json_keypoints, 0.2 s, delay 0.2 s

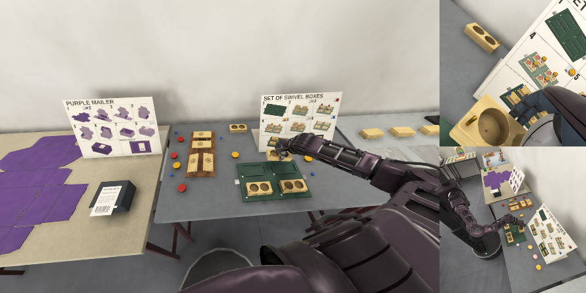R 434 -437 100, 0 0 -100, 93 -36 1, 47, tips 13 10 104, 20 69 105, 5 69 105, -9 36 47, -18 35 42. Base. Camera 123 -30 646, 62 -22 -75, -33 -94 0
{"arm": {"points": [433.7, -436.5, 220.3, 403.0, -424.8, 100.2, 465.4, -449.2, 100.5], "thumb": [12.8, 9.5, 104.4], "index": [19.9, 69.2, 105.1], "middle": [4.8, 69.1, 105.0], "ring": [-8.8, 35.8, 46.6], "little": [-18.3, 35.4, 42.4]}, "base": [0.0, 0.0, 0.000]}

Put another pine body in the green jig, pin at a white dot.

{"arm": {"points": [389.8, -471.8, 194.2, 364.6, -464.7, 74.2, 414.5, -478.7, 74.1], "thumb": [13.8, 31.0, 100.4], "index": [19.9, 60.1, 104.1], "middle": [4.8, 59.1, 103.0], "ring": [-8.5, 35.6, 46.7], "little": [-17.8, 35.0, 42.8]}, "base": [0.0, 0.1, 0.000]}
